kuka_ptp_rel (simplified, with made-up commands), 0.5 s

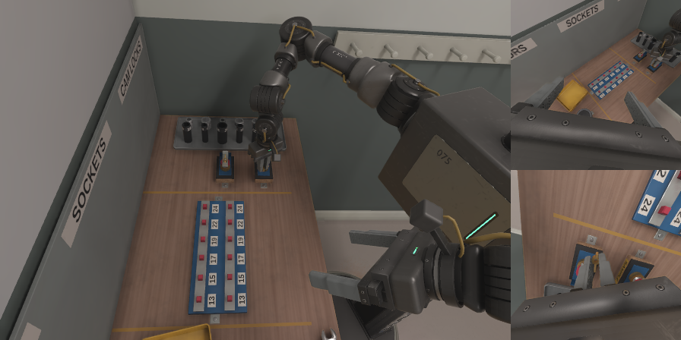R joints 98 75 -120 126 -69 -12 -143, 342 -453 103, 1 1 -100, 98 20 1, 13. L joints 114 36 -66 128 -71 2 -59, 472 62 516, 47 -63 -62, -88 -40 -26, 110. Torso joints 915. Base. Camera 689 191 935, -29 -58 -76, -93 36 7

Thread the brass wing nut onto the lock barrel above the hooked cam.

R: PTP_REL {A1 0.38, A2 7.32, A3 0.71, A4 -0.99, A5 -1.51, A6 -0.06, A7 -16.90}
R: GRIP(0.0)
L: PTP_REL {A1 0.03, A2 0.08, A3 0.04, A4 0.14, A5 0.01, A6 0.03, A7 0.09}
